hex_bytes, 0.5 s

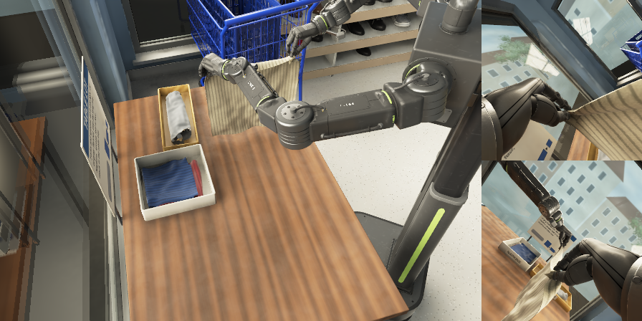R 152 760 1189, -46 87 -19, -80 -50 -33, 0, tips 13 31 105, 17 41 105, 2 39 106, -11 38 102, -23 40 92. L -132 773 1115, -40 82 41, 57 57 -59, 0, tips 11 -32 105, 20 -40 105, 2 -40 106, -11 -38 102, -24 -40 92. Base. Camera 1906, -2 74 68, 100 3 0

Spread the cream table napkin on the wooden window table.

8867A78C2800800800FFF8008008008008008008008008008008008008008008007C4904896800800800FFF800800800800800800800800800800800800800800800800800800
